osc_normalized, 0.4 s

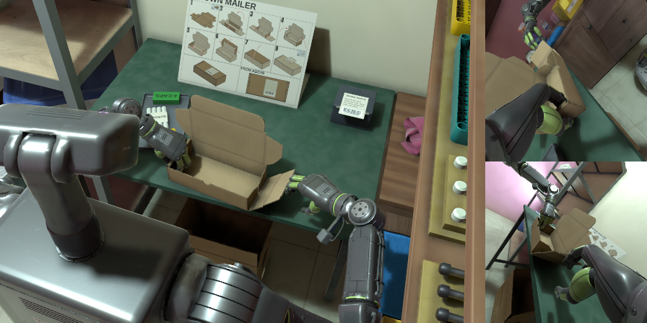R 496 -238 908, 27 40 -88, 41 77 48, 44, tips 15 17 125, 23 76 125, 7 76 125, -10 40 66, -22 39 59. L 524 121 858, 19 -7 -98, 7 100 -6, 4, tips 14 -35 124, 23 -54 124, 6 -55 124, -10 -43 56, -22 -42 51. Base. Camera -257 -344 1889, 63 22 -75, 35 -94 2

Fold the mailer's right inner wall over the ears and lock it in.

[0.046, 0.351, 0.169, -0.030, -0.008, 0.101, 0.08, 0.000, 0.000, 0.000, 0.000, 0.000, 0.000, 0.000, 0.000, 0.000, 0.000, 0.000, 0.000, 0.000, 0.000, 0.000, 0.001, 0.002, -0.001, 0.000, 0.000, 0.000, 1.00, 0.000, 0.000, 0.000, 0.000, 0.000, 0.000, 0.000, 0.000, 0.000, 0.000, 0.000, 0.000, 0.000, 0.000, 0.000, 0.000, 0.000, 0.000]
